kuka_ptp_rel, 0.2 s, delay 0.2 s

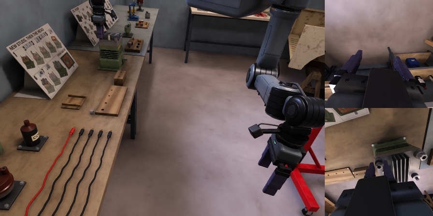R joints 97 118 -120 83 -66 -1 106, 101 -728 218, -1 0 -100, -77 -63 1, 26. L joints -3 -2 31 113 19 -105 69, 361 441 192, 12 -4 -99, 87 48 9, 94. Torso joints 631. Base. Camera 880 488 673, -63 -54 -57, -69 72 8

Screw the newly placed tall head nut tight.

R: PTP_REL {A1 -5.04, A2 -0.75, A3 1.93, A4 1.09, A5 2.58, A6 1.83, A7 -23.02}
L: PTP_REL {A1 0.03, A2 0.21, A3 -0.09, A4 0.34, A5 -0.01, A6 -0.47, A7 0.17}
SET_torso({t1 -2.9})
